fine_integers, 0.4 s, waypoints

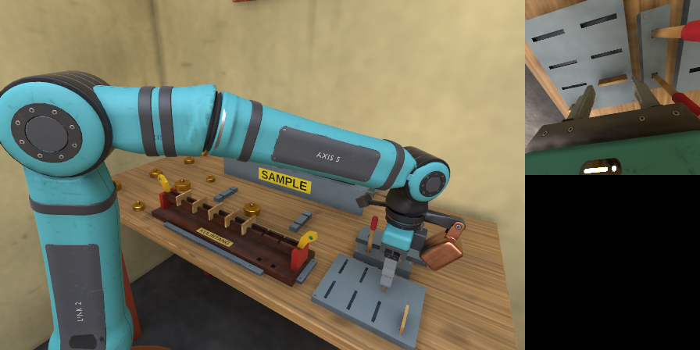R 625 -213 57, 0 0 -100, 91 41 0, 66. Base. Camera 147 -459 479, 48 78 -41, 85 -52 1
62488,-21318,5652,17009,26399,-27,6574,0,0,0

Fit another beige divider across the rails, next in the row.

62486,-21322,3393,17007,26394,-23,6574,0,1,0
